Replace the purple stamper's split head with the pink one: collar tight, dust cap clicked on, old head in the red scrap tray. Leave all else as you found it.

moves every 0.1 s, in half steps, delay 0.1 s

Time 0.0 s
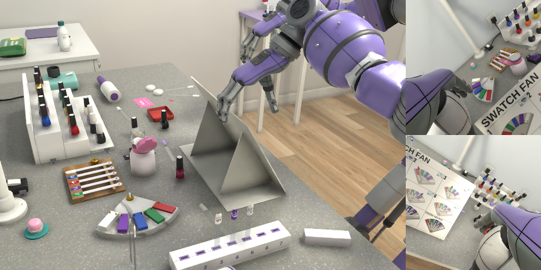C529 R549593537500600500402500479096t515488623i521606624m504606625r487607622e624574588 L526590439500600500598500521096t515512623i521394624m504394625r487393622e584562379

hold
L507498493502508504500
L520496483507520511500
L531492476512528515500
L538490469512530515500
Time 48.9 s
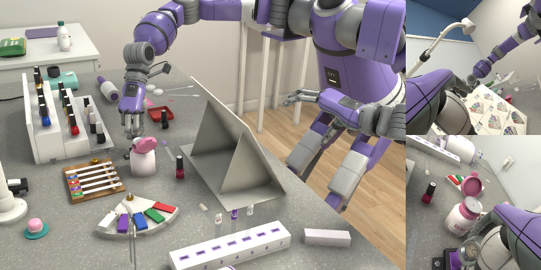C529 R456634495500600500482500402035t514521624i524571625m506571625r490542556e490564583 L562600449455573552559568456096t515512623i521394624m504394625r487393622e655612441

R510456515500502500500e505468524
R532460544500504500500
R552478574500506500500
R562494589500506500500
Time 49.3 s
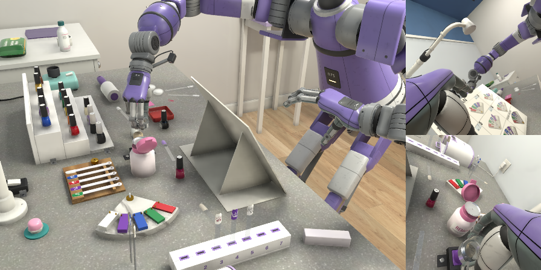C529 R460627502499600500480500402035t514521624i524571625m506571625r490542556e491559589 L562600449455573552559568456096t515512623i521394624m504394625r487393622e655612441

R564498593500506498500
R562500591502506498500
R564504591502506500500
R562514589500506500500
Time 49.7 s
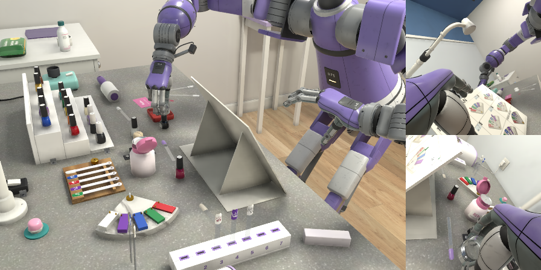C529 R472626519499600500476499403035t514521624i524571625m506571625r490542556e500560612 L562600449455573552559568456096t515512623i521394624m504394625r487393622e655612441

R562526589500506498500
R554546580502506498500
R547566567502506498500
R534576548500506498500
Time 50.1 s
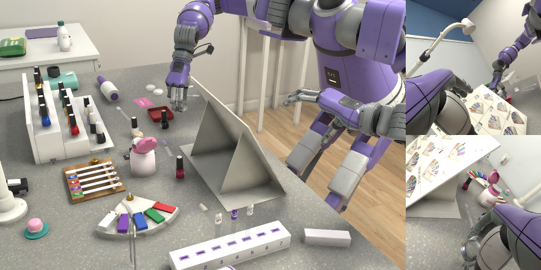C529 R486633539499600499471499404035t514521624i524571625m506571625r490542556e515566630 L562600449455573552559568456096t515512623i521394624m504394625r487393622e655612441

R522574533500506500500t501514497i499494499m500492498r500501500
R513558523502506500500t500505499i500498499m500497499
R508538513t500499500i500501500m500501500r500499500
R505522505500504500500t500499500i500501500m500501500r500499500
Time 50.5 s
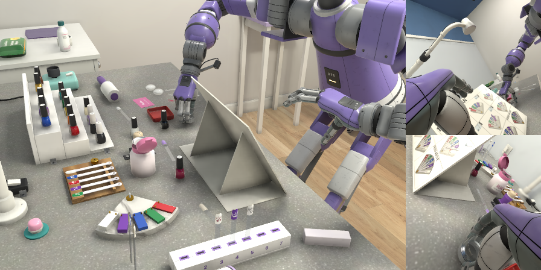C529 R491646546499600500467500406036t514521624i524571625m506572626r490543556e519568634 L562600449455573552559568456096t515512623i521394624m504394625r487393622e655612441

Rt500499500i500502500m500502500
R502500500500500500500t500498500i500502500m500503500
Rt501495500i500505500m500506500r500500501
Rt501491500i500508500m500510499r500499505
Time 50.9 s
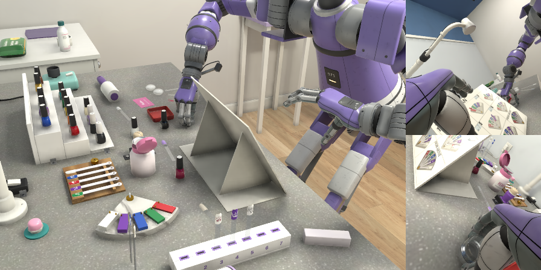C529 R491649547499600500466500406041t514518624i524574625m506575625r490542556e519568633 L562600449455573552559568456096t515512623i521394624m504394625r487393622e655612441

Rt501491500m500509500r500498507
Rt500496500m500505500r500498506
R498498500t500501500m500500501r500500505
R498476500t500502500m500498500r500500503
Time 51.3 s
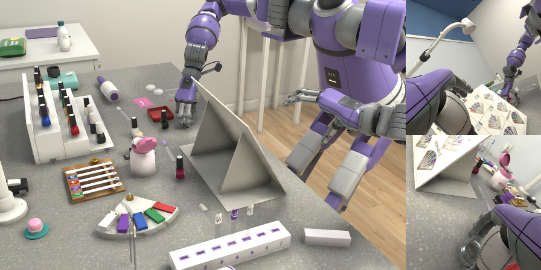C529 R491649547499600500466500406057t515510624i524581625m506584625r490540563e519568633 L562600449455573552559568456096t515512623i521394624m504394625r487393622e655612441

R498446498t500504500i500498501r500500503
R495422493500506500500t500506500i500495500m500495499r500500501
R488412483500514500500i500495500m500495500
R469422464500518500500t500504500i500495500m500495500
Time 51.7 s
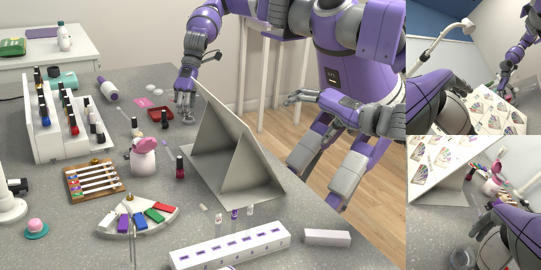C529 R490636546499600500462499407049t515515624i524578625m506580625r490540566e522568636 L562600449455573552559568456096t515512623i521394624m504394625r487393622e655612441

R452444441500518498500t500499500i500500501m500500501
R440464425500520500500t500505500i500498500m500498500r500500499
R436480421500520500500t500501500i500499500r500500501
R434488420500520500500t500503500i500497499r499500500e427478416
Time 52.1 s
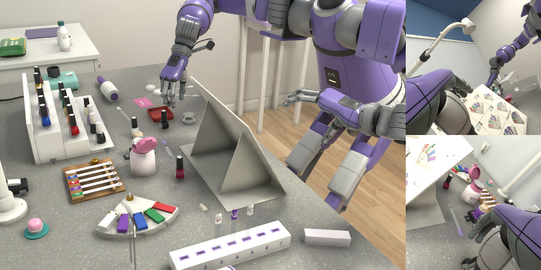C529 R480625532500600500450500414042t515518624i524575625m506577625r490540565e513565628 L562600449455573552559568456096t515512623i521394624m504394625r487393622e655612441

R434492420500520502500t501508499i500495499m500495499r500500498
R433494418500522502500t500500501i500501500m500499500r500501500
R434496422500522500500t500498500r500500501
R436494425498520502500i500503501e461486412
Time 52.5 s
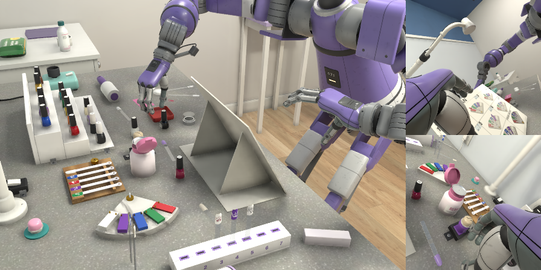C529 R466624515500600500437500423036t515522624i524573625m506573625r490541565e498561609 L562600449455573552559568456096t515512623i521394624m504394625r487393622e655612441

R443496431498520502500e469490415
R453496443500520502500
R465498458500520502500
R479498476
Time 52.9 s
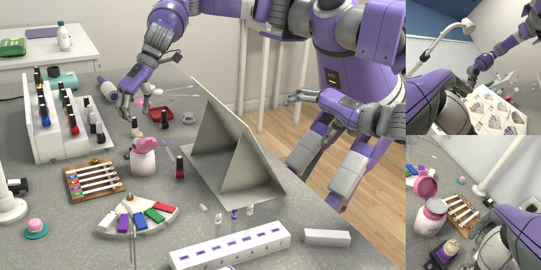C529 R454622501500600500426500433041t515519624i524575626m506574625r490540566e491559591 L562600449455573552559568456096t515512623i521394624m504394625r487393622e655613440

hold
R500500500500502500500
R500502502
hold
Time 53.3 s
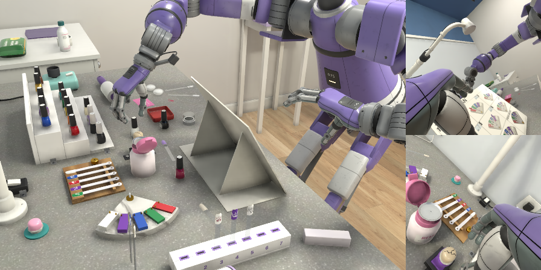C529 R452622499500600500423500436041t515519624i524575626m506574625r490540566e490559587 L562600449455573552559568456096t515512623i521394624m504394625r487393622e655613440

hold
R500500500
R503508496
R511524489
R516538482
R516544482
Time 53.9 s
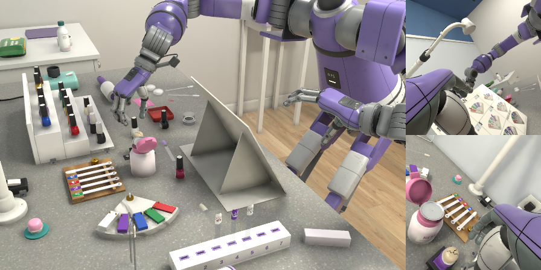C529 R453625498500600500423500436041t515519624i524575626m506574625r490540566e490560586 L562600449455573552559568456096t515512623i521394624m504394625r487393622e655613440

R512542486t500505500i500494499m500495500
R507534493t500511500i500488499m500490500
R502520498t500512500i500487500m500488500e499504494
R500510500t500505500i500496500m500499500e500500496
